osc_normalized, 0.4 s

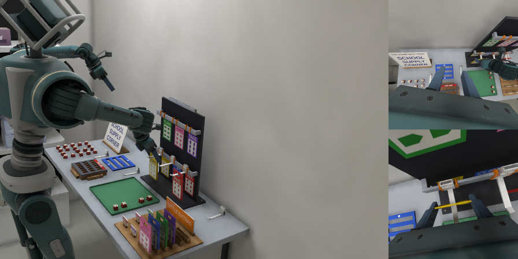R 548 73 130, 50 0 -87, -1 -100 -1, 74. L 441 326 416, 55 -15 -82, -26 -97 0, 40. Base. Camera -289 -1354 866, 56 76 -34, 82 -57 7

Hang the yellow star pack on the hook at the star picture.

[0.009, 0.001, -0.005, 0.000, 0.000, 0.000, -0.27, 0.000, 0.000, 0.000, 0.000, 0.000, 0.000, 0.28, 0.000, 0.000, 0.000]
